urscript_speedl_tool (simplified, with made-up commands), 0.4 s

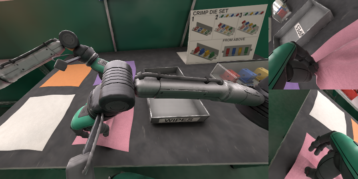R -135 290 98, 1 100 0, -99 1 12, 37, tips 14 21 123, 24 73 126, 5 72 125, -10 41 63, -22 40 57. L -113 283 290, -1 100 0, -100 -1 10, 0, tips 21 -54 119, 16 -62 126, 5 -41 119, -10 -43 56, -22 -42 51. Base. Head 12 28. Camera 339, -5 72 70, 100 6 0

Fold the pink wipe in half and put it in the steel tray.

right: speedl(in_tool([-0.001, 0.008, 0.031, 0.00, 0.00, 0.00]), a=5)
right: rq_move(148)
right: set_thumb([0.003, 0.003, 0.003])
right: set_index([-0.003, -0.001, 0.000])
right: set_middle([0.002, -0.002, 0.000])
right: set_ring([0.000, 0.000, 0.004])
right: set_little([0.002, 0.000, 0.004])
left: speedl(in_tool([0.000, 0.000, 0.000, 0.00, 0.00, 0.00]), a=5)
left: rq_move(255)
left: set_thumb([0.000, 0.000, 0.000])
left: set_index([0.000, 0.000, 0.000])
left: set_middle([0.000, 0.000, 0.000])
left: set_ring([0.000, 0.000, 0.000])
left: set_little([0.000, 0.000, 0.000])
set_base([0.000, 0.000, 0.000])
set_head([0.00, 0.00])
